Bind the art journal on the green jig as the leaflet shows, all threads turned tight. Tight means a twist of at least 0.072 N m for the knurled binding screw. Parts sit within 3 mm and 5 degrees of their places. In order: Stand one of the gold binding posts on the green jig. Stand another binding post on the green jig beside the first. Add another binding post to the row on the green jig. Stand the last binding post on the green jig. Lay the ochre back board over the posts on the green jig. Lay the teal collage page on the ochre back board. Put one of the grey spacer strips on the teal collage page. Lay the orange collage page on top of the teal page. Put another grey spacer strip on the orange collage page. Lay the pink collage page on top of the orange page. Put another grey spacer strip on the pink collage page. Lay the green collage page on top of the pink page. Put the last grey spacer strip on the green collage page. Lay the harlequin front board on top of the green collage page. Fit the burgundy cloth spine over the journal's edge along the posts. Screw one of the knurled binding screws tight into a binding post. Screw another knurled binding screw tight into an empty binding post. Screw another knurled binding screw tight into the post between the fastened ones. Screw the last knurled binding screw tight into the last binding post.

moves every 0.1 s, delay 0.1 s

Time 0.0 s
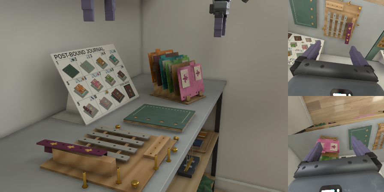C517 R575515524500600500460500408094e639413505 L468498437500600500460500409094e525474374

hold
L499499500
L496497499500499502500
L491494498500498506500
L487490497500497509500
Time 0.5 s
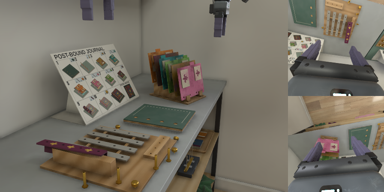C517 R575515524500600500460500408094e639413505 L466497437497600500461499408094e524474374

L482485496501497512500
L478480496501496515500
L476476496501496518500
L476471497502496521500
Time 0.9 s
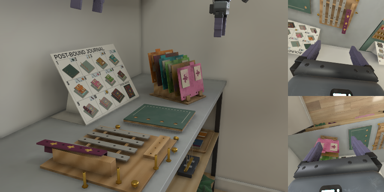C517 R575515524500600500460500408094e639413505 L458490435477597500467492406094e521474371

L478468497502497523500
L482467499503498525500
L487467502503500526500
L493470505503502527500
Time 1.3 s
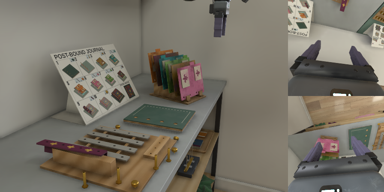C517 R575515524500600500460500408094e639413505 L449475434444582502475485404094e515474364

L500475508504505526500e485501478
L508484510503509525500e485501476
L514496511500512523500
L516514508497516519500
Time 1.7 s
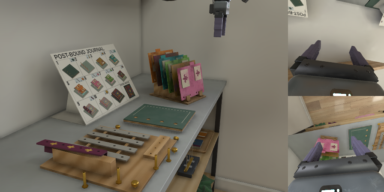C517 R575515524500600500460500408094e639413505 L451466438416554512473478406094e509475353

L515535501492520515500
L511555489485522510500e484502452
L505569477480522505500
L501577465476521501500
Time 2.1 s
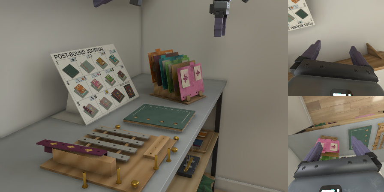C517 R575515524500600500460500408094e639413505 L457484436413540531453456424094e501475335

L501584453474520497500e494501447
L505586443474519493500e497498447
L509584433474518490500e501497447
L516582426475517488500e505497448
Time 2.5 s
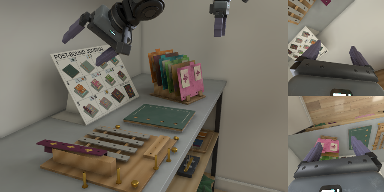C517 R575515524500600500460500408094e639413505 L458521414427558536432437463094e498475311

L523577420477515486500e508496450
L531570417478513484500e509494454
L536561416480511482500e511492458
L539551419483509482500e512491462
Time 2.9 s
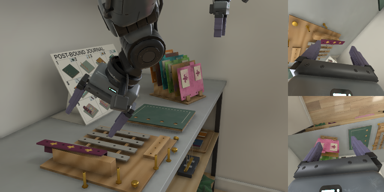C517 R575515524500600500460500408094e639413505 L471554378450583526414448501094e502472289

L542542422485507482500e513491465
L544534429487506482500e513492469
L542526437490504484500e513492473
L540519445491503485500e511492477
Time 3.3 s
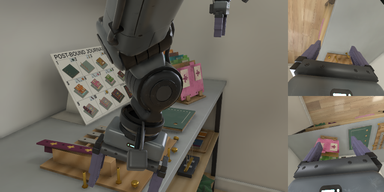C517 R575515524500600500460500408094e639413505 L490572345477597511405476519094e508469272

L536513454493503487500e510493482
L529508464495502489500
L523505472496501492500
L516503481497500494500
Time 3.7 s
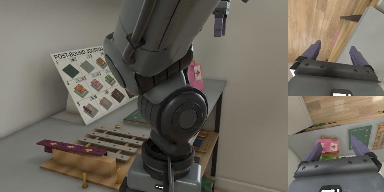C517 R575515524500600500460500408094e639413505 L505577326496600502403495524094e513466263

L509502491
L502501497499500499500
L500500500
hold
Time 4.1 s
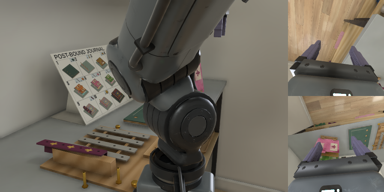C517 R575515524500600500460500408094e639413505 L509578322500600500403500524094e515465261

hold
R500500500500500500460
R500500500500500500460
R500500500500500500460 L500500500
hold
R500500500500500500460
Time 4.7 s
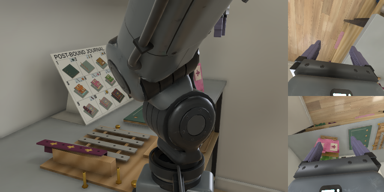C517 R575515524500600500460500408084e639413505 L509578322500600500403500524094e515465261

R500500500500500500460
R500500500500500500460
R500500500500500500471
hold
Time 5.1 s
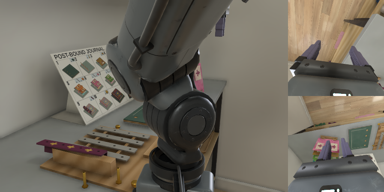C517 R575515524500600500460500408027e639413505 L509578322500600500403500524094e515465261

hold
R500501499500499500500
R500504495498496502500
R499508489495492504500
R498514481491486508500
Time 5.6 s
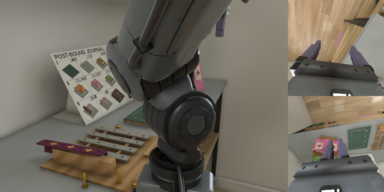C517 R575516523499600499462498407019e640413505 L509578322500600500403500524094e515465261

R498519474489480512500
R498524468487475515500e525528502
R497526464486473518500e520526501
R497526463487473520500e516520500
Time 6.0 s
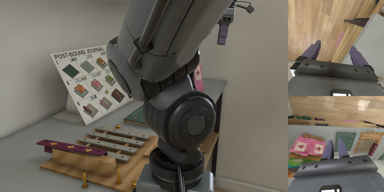C517 R575524512485597480493479403019e649423506 L509578322500600500403500524094e515465261

R497526463488474523500e510516500
R498526463489475525500
R499524465491477526500
R499522468493480524500
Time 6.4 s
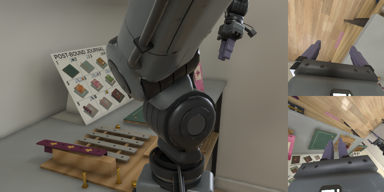C517 R574536495468582453541467415019e654432507 L509578322500600500403500524094e515465261

R499518473494484521500
R499513481496489516500
R500508489498493510500
R500503496499497504500
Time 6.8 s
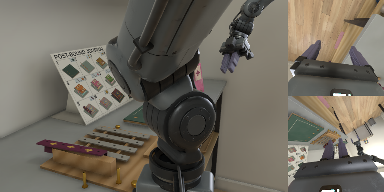C517 R573544483458565436569477432019e656443507 L509578322500600500403500524094e515465261

hold
hold
hold
B501497500
B503491500
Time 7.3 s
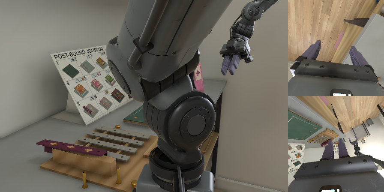C517 R573545482458563435572479434019e656445507 L509578322500600500403500524094e515465261

B506482500
B510473500
B513464500
B515457500
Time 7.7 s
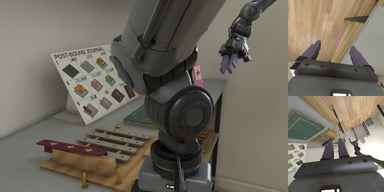C517 R574545490458563435572479434019e656445515 L509578329500600500403500524094e515465269

B517451500
B519446500
B521442500
B522439500
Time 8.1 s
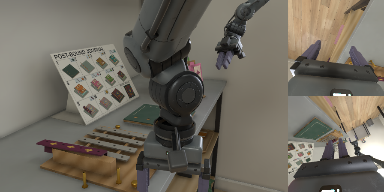C517 R576545513458563435572479434019e658445537 L511578352500600500403500524094e517465292

B522438500
B522438501
B522438501
R500500500 B521441500
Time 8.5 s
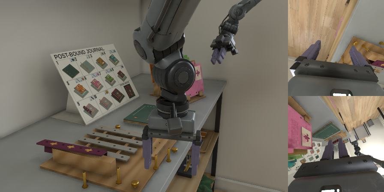C517 R578545546458563435572479434019e661445574 L514578385500600500403500524094e520465328

B520445500
B518449500
B516455500
B513462500
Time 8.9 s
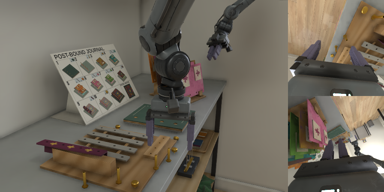C517 R579545569458563435572479434019e662445594 L515578408500600500403500524094e521465348

B511469500
B508478500
B504487500
hold
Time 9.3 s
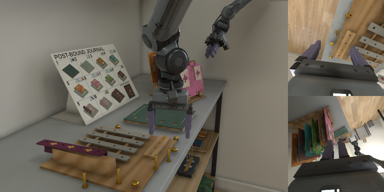C517 R581545584458563435572479434019e663445609 L516578424500600500403500524094e522465363

hold
hold
hold
hold
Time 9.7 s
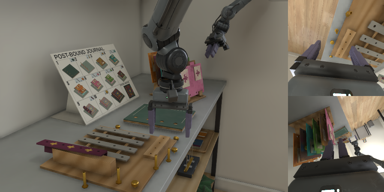C517 R581545584458563435572479434019e663445609 L517578424500600500403500524094e522465364

hold
R499501500 L500500500500500500460
R494504503 L500500500500500500460
R488508507 L500500500500500500460
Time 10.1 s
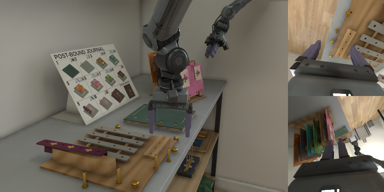C517 R581545585458563435572479434019e663445610 L517578424500600500403500524094e522465364

R481512512
R476515514 L500500500500500500460
R478513511 L500500500500500500460
R484510507 L500501499500500500469
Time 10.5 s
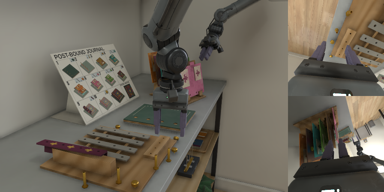C517 R573550590458563435572479434019e661463608 L517578424500600500403500524055e522465364

R492505504 L499506493
L498511485
L498513482
L499513483
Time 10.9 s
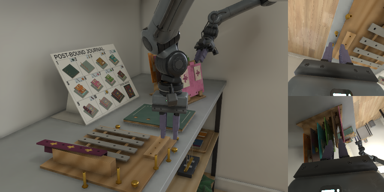C517 R568552591458563435572479434019e657470607 L516580421500600500403500524024e524465362

L499514491
L500515497
R500500501 L500513501
L500510500
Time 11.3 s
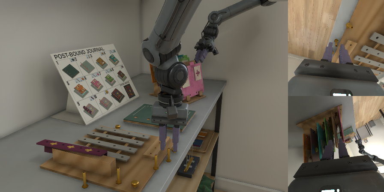C517 R569552591458563435572479434019e657470607 L516587417500600500403500524024e525467361

hold
hold
L500500500
L500500500501500500476
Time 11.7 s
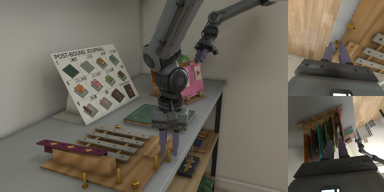C517 R569552592458563435572479434019e657470607 L516589416500600500403500524024e525468362

L500500500
L500500500500500500500
hold
hold
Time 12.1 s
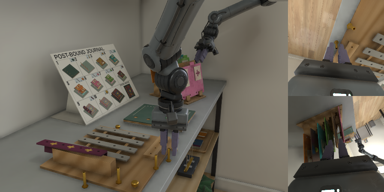C517 R569552592458563435572479434019e657470607 L516589417500600500403500524012e525468362

hold
hold
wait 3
L500496500
L500491501
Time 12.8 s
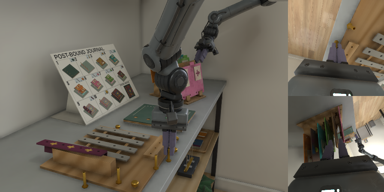C517 R569552592458563435572479434019e657470607 L516589417500600500403500524006e525468362

L501486507500501500500
L503483516500503500500
L507484530500505500500
L510487544500508500500e480507529
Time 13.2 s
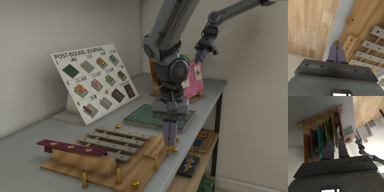C517 R569552591458563435572479434019e657470607 L517583422500600500404500527006e525467362

L512491554499509499500
L512492559499510500500
R500500500 L513493561500510500500
L514494560500510500500e481512557
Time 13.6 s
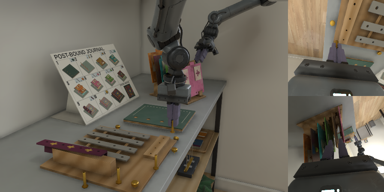C517 R568552592458563435572479434019e657470607 L522579446500600500408500540006e515472379

L513495558500510500500
L512497553500509500500
L510502541500507500500
L507508528500505500500
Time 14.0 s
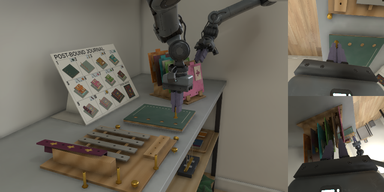C517 R569552592458563435572479434019e657470607 L527577471500600500415500553006e508477403

L503510514
L501508505
L500505500
hold
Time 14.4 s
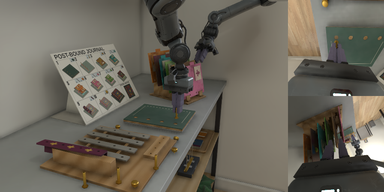C517 R568552591458563435572479434019e657470607 L529581476500600500417500555006e509481412

hold
hold
hold
L498505496500506500500
L497509492500511500500
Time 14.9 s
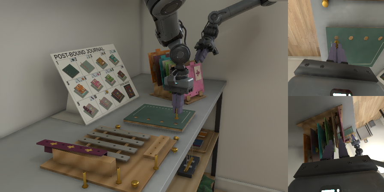C517 R569552592458563435572479434019e657470607 L528581476500600500418500557006e509481412

L498509494500508500500
L499506499
L500504501
L500503500
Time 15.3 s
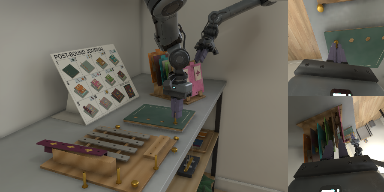C517 R569552592458563435572479434019e657470607 L528585474500600500423500564006e509481411

hold
L500501499
hold
L501501500
L500501501
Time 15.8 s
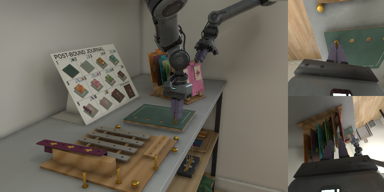C517 R569552592458563435572479434019e657470607 L528585474500600500423500564006e510482410

hold
L500501501
L500501500
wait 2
L500501500500500500518
hold
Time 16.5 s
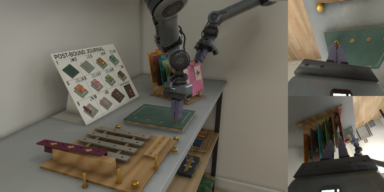C517 R569553591458563435572479434019e657470607 L528586474500600500423500564006e510482411

hold
hold
hold
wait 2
L500496500
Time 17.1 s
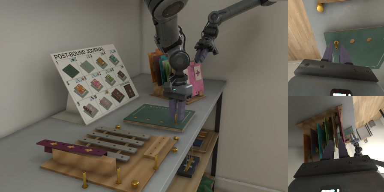C517 R569552592458563435572479434019e657470607 L528586474500600500423500564024e510482411

L499492499
L498488495e496491494
L496486488e495487487
L493487475500499500500
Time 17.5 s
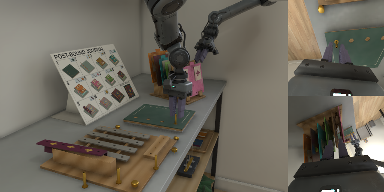C517 R569552592458563435572479434019e657470607 L527583473500600500423500564024e509480409

L490490462500498499500
L487495452500498499500
L486498446500497500500
L486499444500497500500
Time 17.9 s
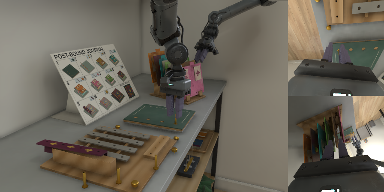C517 R568552592458563435572479434019e657470607 L523578457500600500422500562024e510474393

L485499443500497500500e518481450
L485499443500497500500e520479453
L485499445500498500500
L487499449500498500500
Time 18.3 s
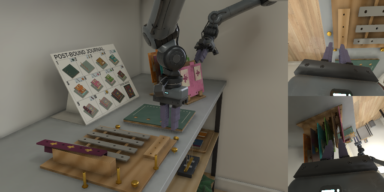C517 R568552592458563435572479434019e657470607 L517578432500600500419500558024e518466370

L489499456500498500500
L491500468500498500500
L494500480
L498500491
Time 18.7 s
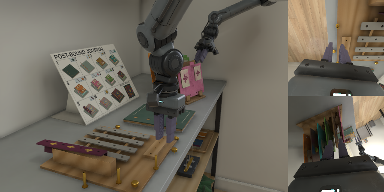C517 R569553591458563435572479434019e657470607 L512577413500600500417500556024e527460357

hold
hold
hold
hold
L495504494500499501500
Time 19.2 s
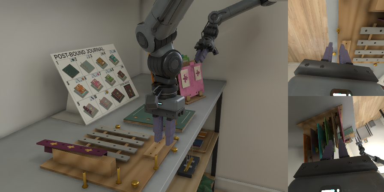C517 R569552592458563435572479434019e657470607 L511577410500600500417500556024e528460356

L490508487500497501500
L488509484499497500500
L489509486500497500500
L493512492
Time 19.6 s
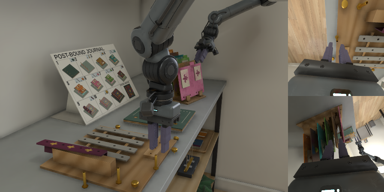C517 R569553591458563435572479434019e657470607 L507581405500600500415500553024e529460355

L498515496
L500513500
L500510501
L500506500
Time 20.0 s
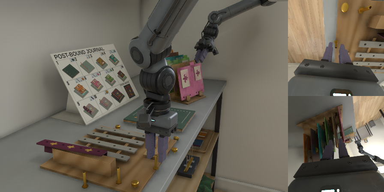C517 R569552592458563435572479434019e657470607 L506586403500600500414500552024e529462356

hold
hold
L500499500499500500476
hold
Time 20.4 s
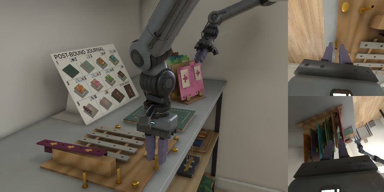C517 R569552591458563435572479434019e657470607 L506587403500600500414500552024e528463357

hold
hold
hold
hold
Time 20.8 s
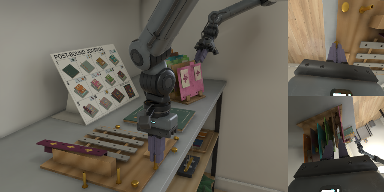C517 R569552591458563435572479434019e657470607 L506587403500600499415500552006e528463357

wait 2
L500497500
L500493501
L501488505
L502484512
